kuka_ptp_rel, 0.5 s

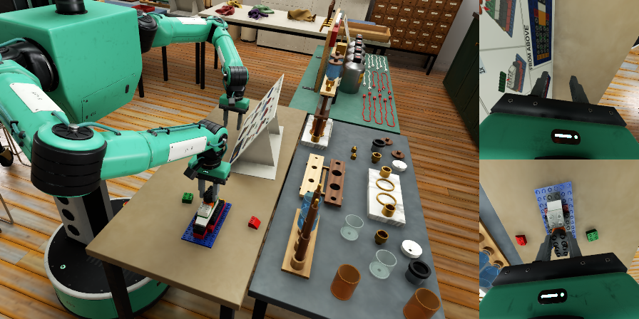R joints 91 26 -109 106 85 -72 -15, 521 -69 834, 1 -1 -100, -100 -9 0, 30. L joints 64 75 -83 128 -105 80 -32, 415 347 833, -1 -2 -100, -100 -9 1, 45. Torso joints 601. Base. Camera 824 -684 1475, -27 76 -59, 92 38 8

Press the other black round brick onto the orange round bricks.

R: PTP_REL {A1 -0.25, A2 0.07, A3 -0.12, A4 0.02, A5 -0.30, A6 0.16, A7 0.04}
R: GRIP(0.2)
